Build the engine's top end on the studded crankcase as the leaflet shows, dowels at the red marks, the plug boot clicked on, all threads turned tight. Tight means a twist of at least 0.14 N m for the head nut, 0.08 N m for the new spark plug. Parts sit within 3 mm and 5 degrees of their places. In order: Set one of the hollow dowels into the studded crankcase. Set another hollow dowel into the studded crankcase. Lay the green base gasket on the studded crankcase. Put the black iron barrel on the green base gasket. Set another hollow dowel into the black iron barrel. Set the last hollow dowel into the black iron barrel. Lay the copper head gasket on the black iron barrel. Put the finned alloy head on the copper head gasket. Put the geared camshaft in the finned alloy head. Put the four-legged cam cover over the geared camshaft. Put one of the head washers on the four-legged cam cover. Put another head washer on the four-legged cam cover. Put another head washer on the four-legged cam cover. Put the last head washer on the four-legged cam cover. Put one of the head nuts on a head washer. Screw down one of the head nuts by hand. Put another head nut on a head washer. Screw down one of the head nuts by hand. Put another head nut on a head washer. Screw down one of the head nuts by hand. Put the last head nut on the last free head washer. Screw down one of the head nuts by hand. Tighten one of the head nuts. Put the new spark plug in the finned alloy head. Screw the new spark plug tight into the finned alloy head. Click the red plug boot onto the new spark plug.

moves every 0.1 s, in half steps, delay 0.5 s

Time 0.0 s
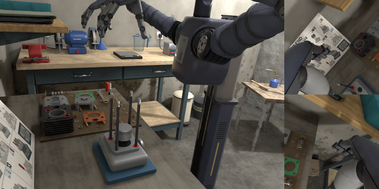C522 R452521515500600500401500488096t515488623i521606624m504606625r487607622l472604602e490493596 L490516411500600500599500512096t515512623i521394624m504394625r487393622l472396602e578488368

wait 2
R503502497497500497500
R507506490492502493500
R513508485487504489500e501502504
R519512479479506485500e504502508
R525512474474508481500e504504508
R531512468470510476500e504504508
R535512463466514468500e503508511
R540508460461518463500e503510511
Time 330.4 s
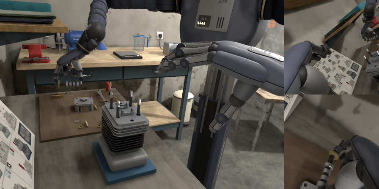C522 R436570455498600502403498475048t515504625i515589626m506545563r490542556l478542551e455491538 L523529334449576540560565453096t515512623i521394624m504393625r487393621l472397603e613525355

R569462425509544499500e513482357
R569460427509546499500e528458356
R567462433507544498500e538448372 Le501496503
R561464439507540498500e545450390
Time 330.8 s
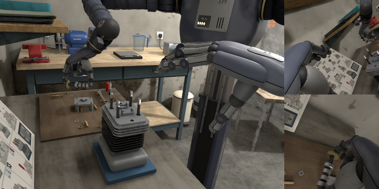C522 R450563438499600507400499501048t515504625i515589626m506545563r490542556l478542551e448492510 L523529333449576540560565453096t515512623i521394624m504393625r487393621l472397603e613525355

R555468446506538495500e545458411
R549470450506536495500e547458423
R548474452506534495500e552458428
R548474452504536495500e554462435
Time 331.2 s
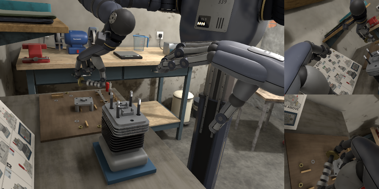C522 R465556422503599513406498533048t515504625i515589626m506545563r490542556l478542551e450488479 L523529333449576540560565453096t515512623i521394624m504393625r487393621l472397603e613525355

R547476450504536495500e556466440
R547478450504538495500e560470441
R543490450504540495500e559486445
R531506453504540495500e548514454
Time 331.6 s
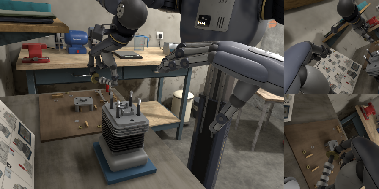C522 R476550412508598515417498556048t515504625i515589626m506545563r490542556l478542551e460478458 L524529333449576540560565453096t515512623i521394624m504393625r487393621l472397603e613525355

R520526462502534494500e532536466
R509544478501524496500e517544478
R503550490501512498500e511538487
R501542498
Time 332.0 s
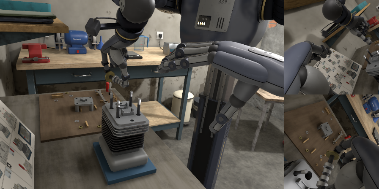C522 R488544399517597515439498579048t515504625i515589626m506545563r490542556l478542551e472471444 L524529333449576540560565453096t515512623i521394624m504393625r487393621l472397603e613525355

R499526502
R501510503498500499500
hold
R500498500
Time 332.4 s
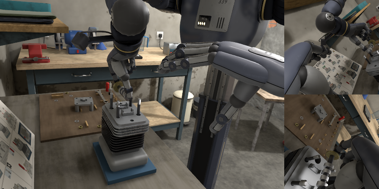C522 R492551392523597513458498591048t516504625i515589626m506545563r490542556l478542551e480476436 L524529333449576540560565453096t515512623i521394624m504393625r487393621l472397603e613525355

hold
hold
R502500501
R502502501
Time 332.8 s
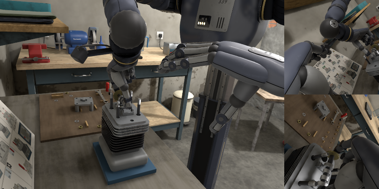C522 R492556392523597512459499591048t516504625i515589626m506545563r490542556l478542551e481481435 L524529333449576540560565453096t515512623i521394624m504393625r487393621l472397603e613525355

R502508501502502501500e501516498
R500510500
R500512500500500500500
R500510500e497512501
Re498510499
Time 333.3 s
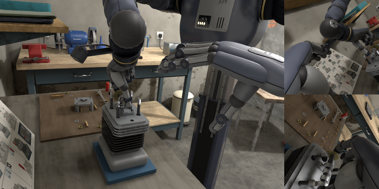C522 R492556392523597512459499591048t516504625i515589626m506545563r490542556l478542551e481481435 L524529333449576540560565453096t515512623i521394624m504393625r487393621l472397603e613525355

R500500500t501517500i500483500r500501500
Rt500506500i500494500
Rt500499500i500501500r500499500
Rt500498500i500502500r500499500
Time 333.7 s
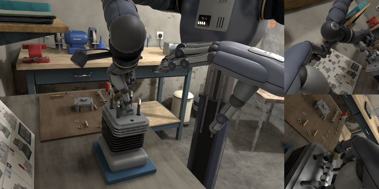C522 R492558392523596512460498591048t516504625i515589626m506545563r490542556l478542551e481483435 L524529333449576540560565453096t515512623i521394624m504393625r487393621l472397603e613525355

Rt500497500i500503500
Rt500496500i500504500
Rt500495500i500505500m500499505r500500503l501498502
Rm500500506r500499504l500499503
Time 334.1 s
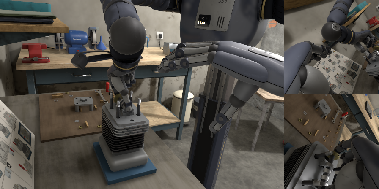C522 R492559391523596512459498591048t515504625i515589626m506545563r490542556l478542551e481485435 L524529333449576540560565453096t515512623i521394624m504393625r487393621l472397603e613525355

Ri500502500m500500506r500499507l500498505
Rt500499500m500500506l500499503
Rm500499505r500500504l500500502
Rl501500502
Rr500500502
Rl500500502
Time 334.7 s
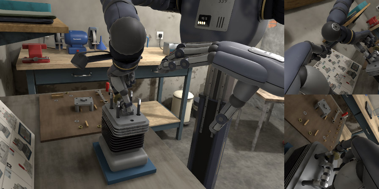C522 R492559391523597512459498591059t515497625i515597625m506544567r490541559l478541553e481485435 L524529333449576540560565453096t515512623i521394624m504393625r487393621l472397603e613525355

Rl500500502
R500498500
R500484500
R499466502l500499500
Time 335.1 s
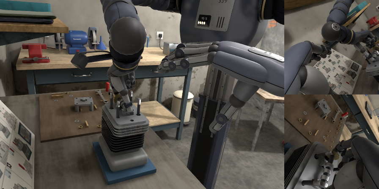C522 R492559391523597512459498591060t515496624i515598625m506543574r490541564l478540557e481485435 L524529333449576540560565453096t515512623i521394624m504393625r487393621l472397603e613525355

R496452507499496502500e496454507
R491448516499492502500i500501500e492442512
R480460531499482502500
R468480549497472503500t500499500
R456498566496464505500
R450508579496458505500t500499500i500501500
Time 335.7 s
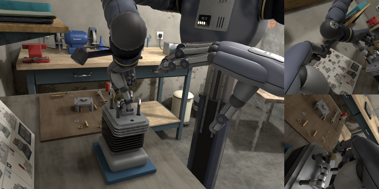C522 R492556391523597512459498591060t515496624i515598625m506543574r490540566l478540559e480483435 L524529333449576540560565453096t515512623i521394624m504393625r487393621l472397603e613525355

R449516583496458505500e449470568
R451522583496460507500t500499500e456474566
R451528583494460506500e457482570
R452530581494460505500t500499500e458486575
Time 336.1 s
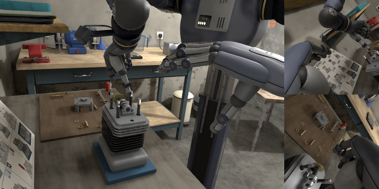C522 R488547398519597513447499585060t515496624i515599625m506543574r490540566l478539559e475472441 L524529333449576540560565453096t515512623i521394624m504393625r487393621l472397603e613525355

R451532583495460503500e452508586
R453534584495458503500t500499500i500501500e444536606
R453538584493458502500e447558622
R455542582492456504500i500501500e455568639
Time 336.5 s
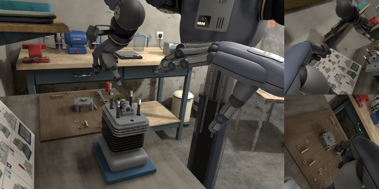C522 R477551416510598515424498565062t515494624i515600625m506543574r490540566l478539559e464465455 L523529334449576540560565453096t515512623i521394624m504393625r487393621l472397603e613525355

R458546581491454503500e471570652
R461548578489452501500e492568665
R462550576489452501500e513566680
R464550575491452501500e537556677 Le500504500
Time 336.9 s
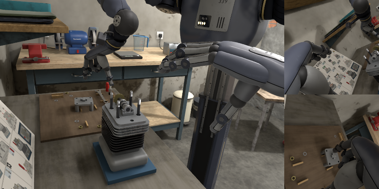C522 R467557431505599513409499542063t515493624i515600625m506543574r490540566l478539559e453467475 L524529333449576540560565453096t515512623i521394624m504393625r487393621l472397603e613525355

R470550564494458500500e546540640
R475550547494470500500e541524597
R484544524496484501500e522518543
R493536508497494501500
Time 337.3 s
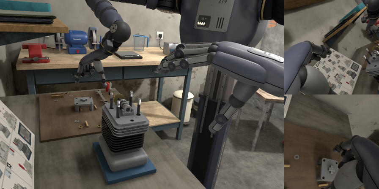C522 R457568451500600506400500504065t515493624i515601625m506543574r490540566l478539559e447482508 L523529333449576540560565453096t515512623i521394624m504393625r487393621l472397603e613525355

R498522499
R501508498500500500500
hold
hold
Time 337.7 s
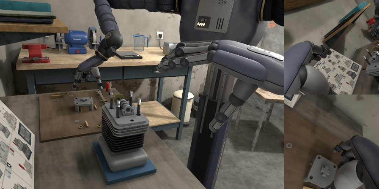C522 R451579464499600501403499474065t515493624i515601625m506543574r490540566l478539559e456491538 L524529334449576540560565453096t515512623i521394624m504393625r487393621l472397603e613526355

R490512505
R482524509
R482532509
R485532508e501514498
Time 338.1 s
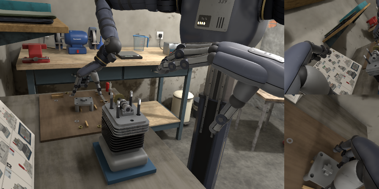C522 R450584465499600500404499471065t515493624i515601625m506543574r490540566l478539559e456493539 L523529333449576540560565453096t515512623i521394624m504393625r487393621l472397603e613525355

R492528506
R496522505
R497512501
hold
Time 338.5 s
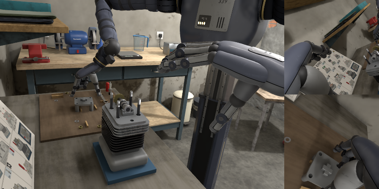C522 R448586466499600500404499471065t515493624i515601625m506543574r490540566l478539559e456493539 L524529334449576540560565453096t515512623i521394624m504393625r487393621l472397603e613525355

hold
Rt500504500i500497500
Rt500505500i500496500
Ri500496500
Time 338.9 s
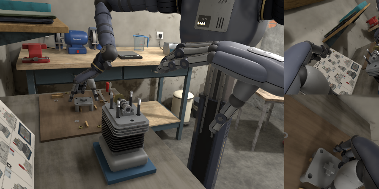C522 R446592468499600500404499471065t515493624i515601625m506543574r490540566l478539559e456496538 L523529334449576540560565453096t515512623i521394624m504393625r487393621l472397603e613525355

Rt500504500i500496500
Rt500504500i500495500
Rt500504500i500495500
Rt500504500i500496500
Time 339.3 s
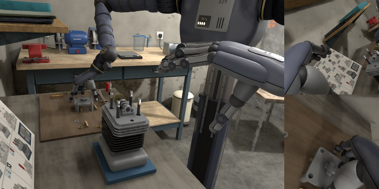C522 R446593468499600500404499471061t515495625i515599626m506543574r490540566l478539559e456496537 L524529334449576540560565453096t515512623i521394624m504393625r487393621l472397603e613525355

Rt500499500i500495500
Rt500499500i500495500
Rt500505500
Rt500516500i501489500m500500498r500500498l501501498
Rt500525500i501481500m500500497r500500497
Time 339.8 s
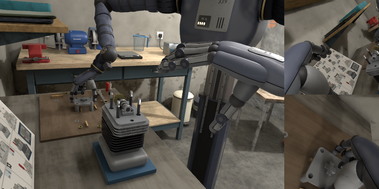C522 R446593468499600500404499471051t515501625i515591625m506543574r490540566l478539559e456496537 L524529333449576540560565453096t515512623i521394624m504393625r487393621l472397603e613525355

Rt501524499i502479499m500500497l501501497
Rt501524499i501477499m500500497r500500497
Ri502476498m500500497r500500497l500500498
Ri501476498m500500497l500500498
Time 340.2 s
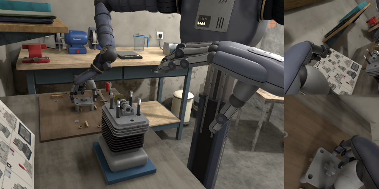C522 R446593468499600500404499472051t515500624i515589625m506543574r490540566l478539559e456496537 L523529333449576540560565453096t515512623i521394624m504393625r487393621l472397603e613525355

Rm500500497r500500497l500500498
R500498500
R501482498t502524498m500500497r500501497l500501498
R504464493
R512450476
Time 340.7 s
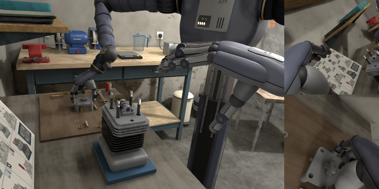C522 R446593468499600500404499471047t515504625i515589625m506543569r490540562l479540556e456496537 L524529334449576540560565453096t515512623i521394624m504393625r487393621l472397603e613525355

R518444455m500501498r499501498l500501498
R524440436
R530440424
R533440420500498500500e472490428
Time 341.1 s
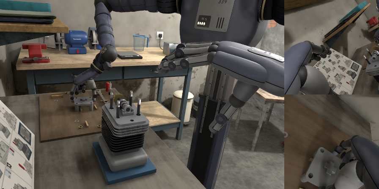C522 R446593468499600500404499471047t515504625i515589625m506543566r491540559l479540554e456495538 L523529333449576540560565453096t515512623i521394624m504393625r487393621l472397603e613525355

R535438421
R539438422500498500500
R545440424501496498500
R546438426500496500500t500524499m500501500r500501500
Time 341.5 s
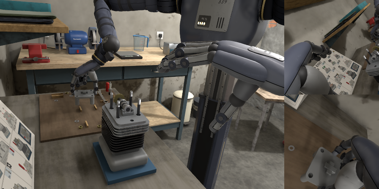C522 R449580459498600500404498472048t516504624i514589625m506544563r490542556l478542551e455494535 L524529334449576540560565453096t515512623i521394624m504393625r487393621l472397603e613525355

R545438428500496500500
R548438427500494500500e496474411
R550438428500494500500e501468410
R551438430500494500500
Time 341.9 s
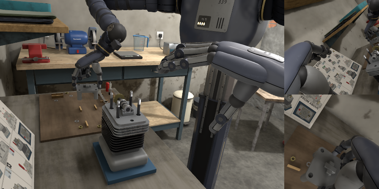C522 R457567442498600500404498470048t516504624i514589625m506544563r490542556l478542551e449492519 L523529333449576540560565453096t515512623i521394624m504393625r487393621l472397603e613525355

R551440430500494500500
R552444428500494500500
R554450427500494500500e525472414
R557466424e532478410
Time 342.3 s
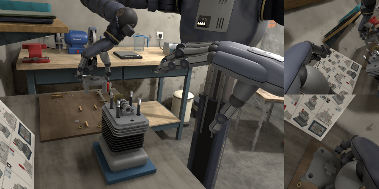C522 R467554426499600500406499467048t515504625i514589625m506545563r490543556l478542551e447489500 L523529334449576540560565453096t515512623i521394624m504393625r487393621l472397603e613526355

R560486422500496500500e539492409
R553504431498496499500e536504425
R542516446
R525524468
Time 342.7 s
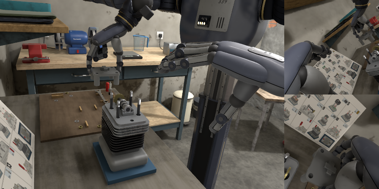C522 R478541410498600500407498463048t515504625i514589625m506545563r490543556l478542551e450483480 L524529334449576540560565453096t515512623i521394624m504393625r487393621l472397603e613525355

R511526487500498500500
R503516497
hold
hold
